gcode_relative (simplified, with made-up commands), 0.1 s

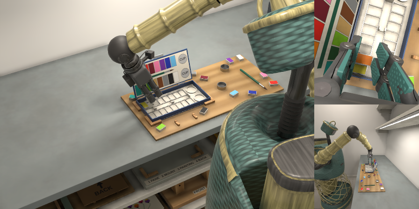R 589 195 832, 13 -42 -90, -96 -27 -1, 29. Camera -638 466 1827, 75 -18 -64, -23 -97 -1

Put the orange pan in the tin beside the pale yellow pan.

G91 G1 X0.8 Y0.8 Z-5.1 A0.0 B0.0 C0.0 S20.0
